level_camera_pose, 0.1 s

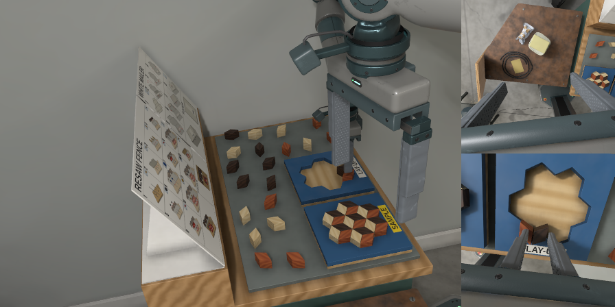R 237 888 1197, 0 100 0, -13 0 99, 39. L 133 406 504, 0 100 0, -39 0 92, 128. Base. Camera 955, -7 56 83, 99 13 0
R559722549500600500487500599039 L533601376500600500461500592128 B500500500

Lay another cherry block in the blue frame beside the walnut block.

R555719542500600500490500599039
